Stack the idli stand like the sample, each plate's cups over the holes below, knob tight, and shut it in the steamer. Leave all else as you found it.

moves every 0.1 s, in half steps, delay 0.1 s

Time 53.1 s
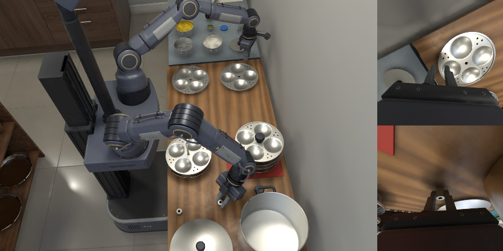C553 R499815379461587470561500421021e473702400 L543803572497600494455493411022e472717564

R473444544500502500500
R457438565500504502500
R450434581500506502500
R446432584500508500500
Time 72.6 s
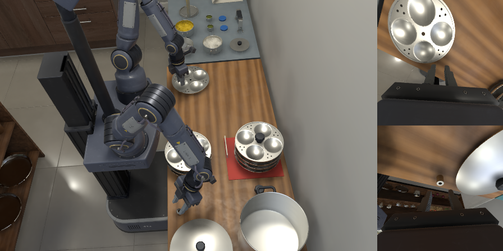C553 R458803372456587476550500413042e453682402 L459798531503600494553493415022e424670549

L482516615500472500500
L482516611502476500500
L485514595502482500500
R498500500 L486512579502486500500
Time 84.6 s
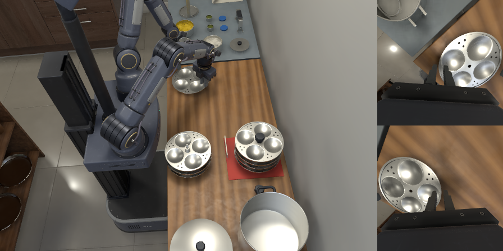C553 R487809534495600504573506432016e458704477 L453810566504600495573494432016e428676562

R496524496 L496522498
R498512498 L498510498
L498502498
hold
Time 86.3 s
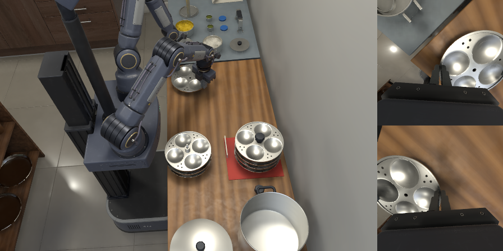C553 R486809531496600504572506431005e457702476 L453810564504600495572494431005e428676561

R491442405500516502500 L511442427500516500500
R489454399500518502500 L512454421500518498500
R488460393498520502500 L512460417500520498500
R484466391498520502500 L512466413500520500500
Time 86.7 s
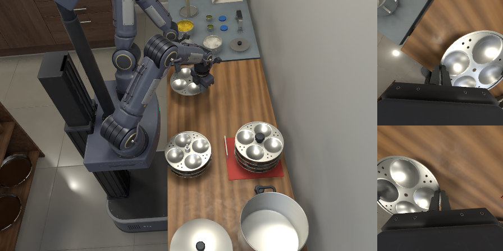C553 R485798514497600506564506423005e453687461 L455798550504600495564494423005e416670554

R484470393498520502500 L512470415500520500500
R482474392498520502500 L512474413500522498500
R480474390498522500500 L513474411500522498500
R478474392498524500500 L513474411500524498500
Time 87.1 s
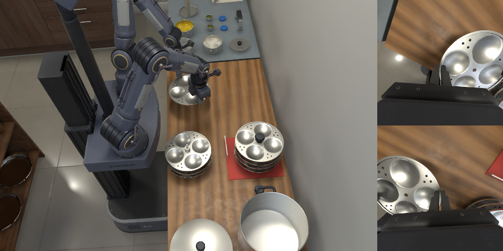C553 R481791489497600506550506413005e448677446 L458791530503600494549494413005e414669551

R478474392498524502500 L515474411500524500500
R476474394498524502500 L513476411500524500500
R474474392500524502500 L515474409500526500500
R472474392500524502500 L513474407500526498500
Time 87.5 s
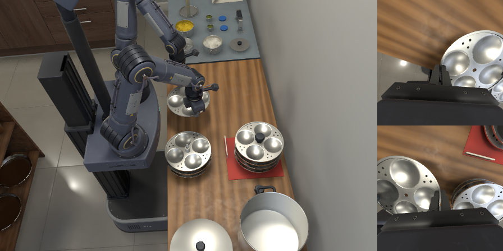C553 R478786470499600506535506407005e439670430 L461787514502600494535494407005e419668547

R472474392498526502500 L513474405498526500500
R472474394498526502500 L513474405498526500500
R474472396498524502500 L515472403500526500500
R474472394498524500500 L515472401500524498500
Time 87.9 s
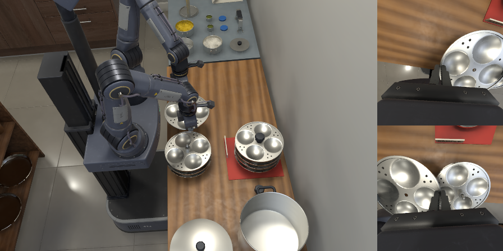C553 R471780446499600507515507401005e426667413 L464781492500600493515493401005e425668539

R474472392498526500500 L516474397500524498500
R474476392500524502500 L516478395498524500500
R478482394500522502500 L518482395498524500500
R481494400498520502500 L517496401498520500500
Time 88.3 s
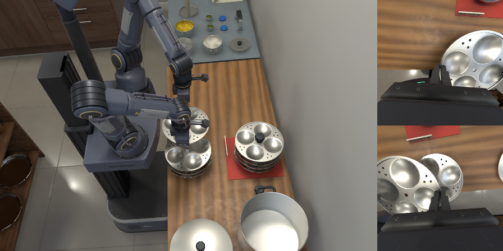C553 R467776426501600507499507400005e410669397 L467776474500600494499494400005e433670528

R484510415498516502500 L512510415500516500500
R488524439498512500500 L508526440500512500500
R492534467498508500500 L506536468498508498500
R497530488 L503534490
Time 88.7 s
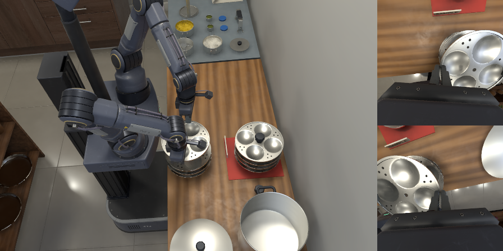C553 R464778408501600507486507401005e403671393 L470779455498600494486493401005e440674515

R498520498 L502522500
R500508500 L500510504
hold
hold
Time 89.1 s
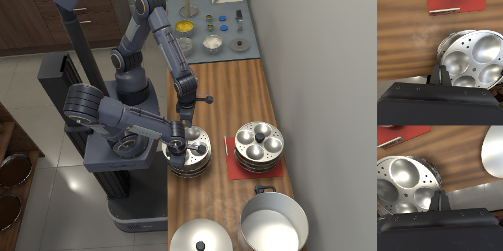C553 R464782407501600506485506401005e406670395 L471783453499600493485493401005e443675512

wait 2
R502498504 L502502506
R506500506 L505502508
R507502509 L507504511
R506504506 L505506508e512506505
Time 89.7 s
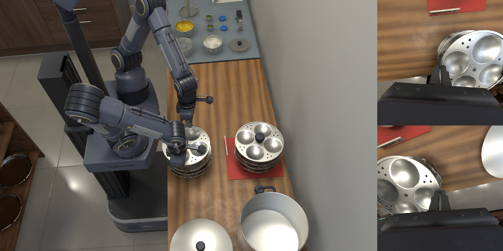C553 R464782407501600506485506401005e407670396 L471783453499600493485493401005e443676512

R502508504 L502510506
R500510504 L500512506
R498510502 L498512506
R498510502 L498512504
